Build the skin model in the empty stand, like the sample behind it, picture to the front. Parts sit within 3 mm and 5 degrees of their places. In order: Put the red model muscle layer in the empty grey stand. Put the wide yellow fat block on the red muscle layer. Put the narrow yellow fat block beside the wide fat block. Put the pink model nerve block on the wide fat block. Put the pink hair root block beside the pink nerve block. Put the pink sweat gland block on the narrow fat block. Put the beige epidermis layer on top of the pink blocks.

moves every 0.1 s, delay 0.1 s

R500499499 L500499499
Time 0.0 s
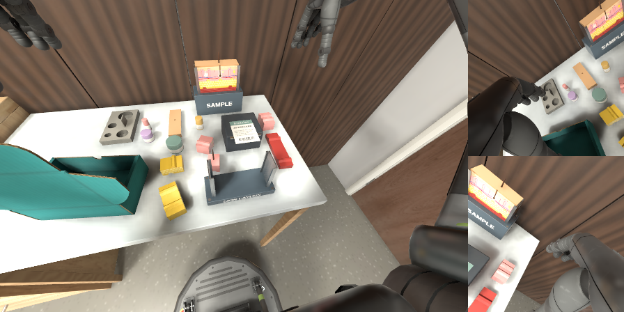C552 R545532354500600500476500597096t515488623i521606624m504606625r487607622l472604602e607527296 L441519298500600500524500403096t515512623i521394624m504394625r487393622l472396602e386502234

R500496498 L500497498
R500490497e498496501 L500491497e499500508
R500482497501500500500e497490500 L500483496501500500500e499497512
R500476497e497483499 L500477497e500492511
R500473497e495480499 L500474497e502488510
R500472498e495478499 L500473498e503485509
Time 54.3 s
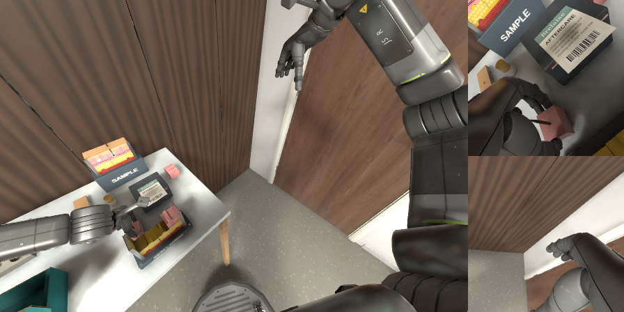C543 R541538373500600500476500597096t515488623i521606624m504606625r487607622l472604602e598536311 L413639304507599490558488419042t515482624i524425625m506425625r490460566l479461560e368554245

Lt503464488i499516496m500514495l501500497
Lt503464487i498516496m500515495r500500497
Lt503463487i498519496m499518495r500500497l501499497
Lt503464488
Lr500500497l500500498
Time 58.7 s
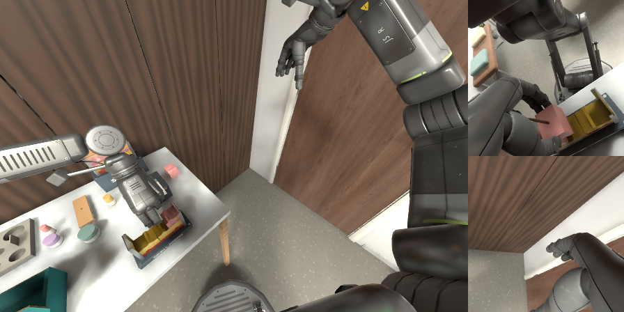C543 R541537372500600500476500597096t515488623i521606624m504606625r487607622l472604602e598536311 L440607301492599508430489570038t515479624i523425625m506426625r490457556l478458551e378544263

L499516498
L500517498500501500500
L500517499
L501517500500500500500e504506506
L502518500e504506506
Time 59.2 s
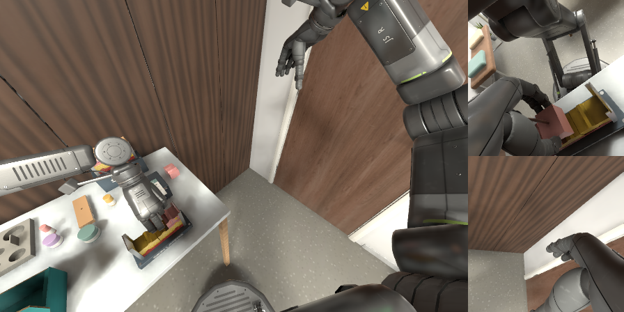C543 R541537372500600500476500597096t515488623i521606624m504606625r487607622l472604602e598535311 L440616301493599508431489572038t515479624i523425625m506426625r490457556l478458551e378548264

L502515500t502464487m500518494
L501512500
L500507501
L500505500
L501503499
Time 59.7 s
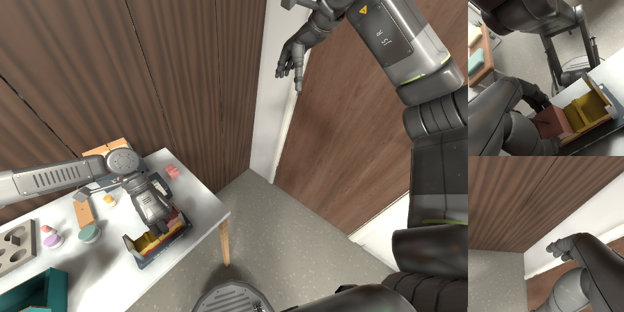C543 R541538373500600500476500597096t515488623i521606624m504606625r487607622l472604602e598536311 L441623302493599508431489571038t514479624i523426625m506425625r490457556l478458551e379551266

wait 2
L500500499
hold
L500499499
hold
Lt504464487
hold
Lt502477494i499511498m500511497
Lt500496500i500502500m500502500
Lt500501500i500499500m500499500
Lt500501500i500498500m500499500
Lt500501500i500498500m500498500
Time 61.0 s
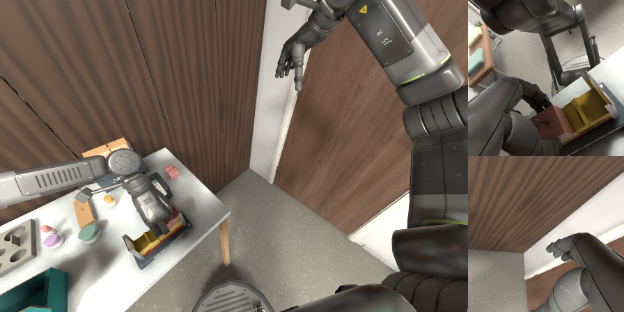C543 R541538373500600500476500597096t515488623i521606624m504606625r487607622l472604602e598536311 L441623302493599508431489571041t514481624i523425625m506424625r490457556l478458551e379551266

Lt500501500i500498500m500498500
L500497499t500506500i500495500m500494500r500501501l500501501
L500490499t500508500i500494500m500493500r500500503l500500503
L500478499t500506500i500496500m500496500r500501504l501502505
L500464499r500503505l500501503
